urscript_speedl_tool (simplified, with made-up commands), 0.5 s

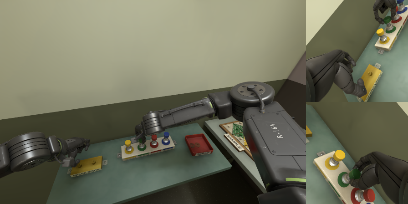R -55 477 379, 1 100 -1, -51 2 86, 21, tips 12 23 104, 20 57 105, 5 56 105, -8 36 47, -18 35 43. L -273 439 270, 0 100 0, -14 0 -99, 24, tips 13 -14 91, 14 -65 92, 5 -37 62, -8 -34 55, -18 -32 50. Base. Camera 1325, 0 56 83, 100 0 0

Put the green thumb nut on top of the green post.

right: speedl(in_tool([0.004, 0.000, 0.000, 0.02, 0.01, 1.63]), a=5)
right: rq_move(236)
right: set_thumb([0.003, 0.001, -0.001])
right: set_index([0.000, 0.000, 0.000])
right: set_middle([0.000, 0.000, 0.000])
right: set_ring([0.000, 0.000, 0.000])
right: set_little([0.000, 0.000, 0.000])
left: speedl(in_tool([-0.001, 0.000, 0.000, 0.00, 0.00, 0.00]), a=5)
left: rq_move(178)
left: set_thumb([0.000, 0.000, 0.000])
left: set_index([0.000, 0.000, 0.000])
left: set_middle([0.000, 0.000, 0.000])
left: set_ring([0.000, 0.000, 0.000])
left: set_little([0.000, 0.000, 0.000])
set_base([0.000, 0.000, 0.000])
